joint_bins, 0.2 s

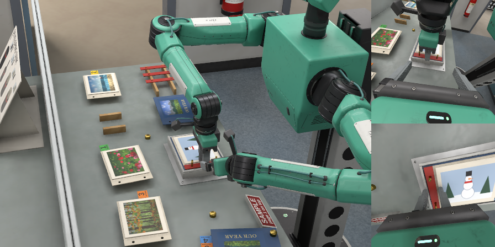R joints 95 4 -101 103 -87 78 100, 437 110 51, -1 1 -100, -2 -100 -1, 29. L joints 109 80 -123 128 140 -44 107, 416 215 124, -1 -84 -54, -100 1 0, 110. Torso joints 625. Base. Camera 924 1451 1170, -25 -79 -57, -96 28 3

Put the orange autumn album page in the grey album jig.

130 128 130 128 131 130 127 67 128 128 128 128 128 128 128 255 128 128 128 128
